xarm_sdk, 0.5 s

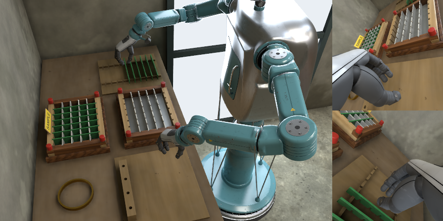R 573 -291 101, 0 0 -100, 99 13 0, 13, tips 15 33 124, 21 61 125, 4 60 125. L 413 333 138, 0 0 -100, -74 68 0, 33, tips 15 -23 124, 21 -71 125, 4 -71 126. Base. Camera 507 1091 1065, -7 -72 -69, -100 10 0
right.set_servo_cartesian([572.9, -290.8, 101.2, 180.0, -0.1, 97.2])
right.set_gripper_position(111)
right.move_thumb(15.0, 33.0, 124.1)
right.move_index(21.3, 60.7, 125.4)
right.move_middle(4.5, 60.3, 125.4)
left.set_servo_cartesian([413.4, 333.4, 138.2, 179.9, -0.2, -132.6])
left.set_gripper_position(295)
left.move_thumb(15.5, -22.5, 124.4)
left.move_index(21.3, -70.7, 125.2)
left.move_middle(3.6, -70.9, 125.7)
base.move(0.0, 0.0, 0.0)

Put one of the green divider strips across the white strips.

right.set_servo_cartesian([575.4, -315.9, 71.0, 179.9, 0.0, 97.2])
right.set_gripper_position(114)
right.move_thumb(14.9, 32.9, 124.0)
right.move_index(21.3, 60.6, 125.4)
left.set_gripper_position(299)
left.move_thumb(15.5, -22.6, 124.4)
left.move_index(21.3, -70.8, 125.2)
left.move_middle(3.6, -71.0, 125.6)
base.move(0.0, -0.1, 0.0)
